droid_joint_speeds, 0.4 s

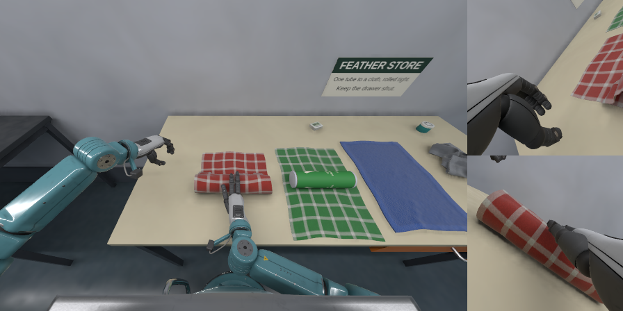R joints 12 12 -67 102 -58 -67 86, 407 6 801, 55 10 -83, 83 -6 55, 31, tips 55 104 74, 27 145 95, 5 155 100. L joints 27 51 -25 113 46 -52 12, 525 254 927, 24 -11 -97, -87 41 -26, 34, tips 15 -22 124, 21 -72 125, 4 -71 125. Torso joints 319. Base. Head 0 49. Camera 142 0 1372, 66 0 -75, 0 -100 0

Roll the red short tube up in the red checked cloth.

[-0.09, 0.02, -0.04, 0.06, -0.09, -0.04, 0.01, 0.70, 0.000, 0.000, 0.000, -0.002, -0.002, 0.004, -0.001, -0.003, 0.003, 0.00, 0.00, 0.00, 0.00, 0.00, 0.00, 0.00, 0.64, 0.000, 0.000, 0.000, 0.000, 0.000, 0.000, 0.000, 0.000, 0.000, 0.000, 0.000, 0.000, 0.000, 0.00, 0.00]
